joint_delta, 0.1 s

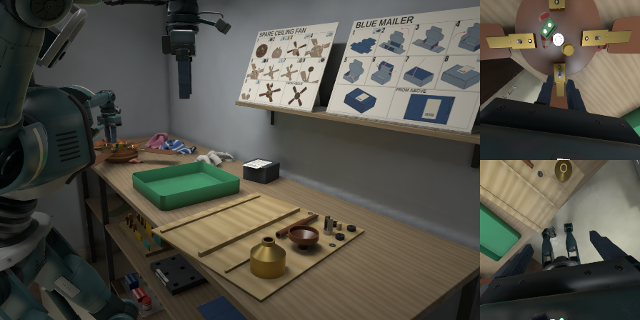R joints 150 20 -119 83 -36 97 -129, 405 -99 423, 0 0 -100, 0 -100 0, 110. L joints 96 116 -87 41 82 -93 164, -6 813 124, 1 1 -100, 86 -51 1, 26. Torso joints 353. Base. Camera 443 -871 477, 10 96 -26, 99 -10 1

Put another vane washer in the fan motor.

L495498509498499495500500 B500500500
